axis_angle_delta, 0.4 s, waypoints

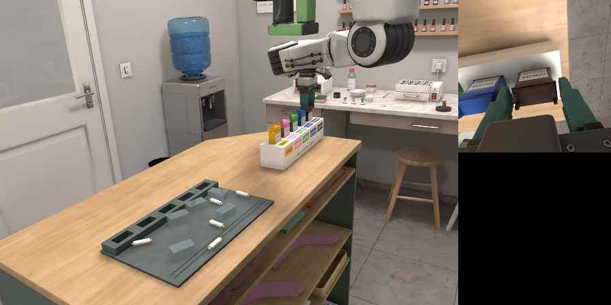R 843 -365 143, -1 0 -100, 32 -95 0, 62. Base. Camera -157 830 531, 74 -58 -35, -63 -77 -6

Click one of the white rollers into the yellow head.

position: -0.5 2.1 6.4; rotation: -0.46 -0.36 -0.81 0.6
base: 0.0 0.0 0.0
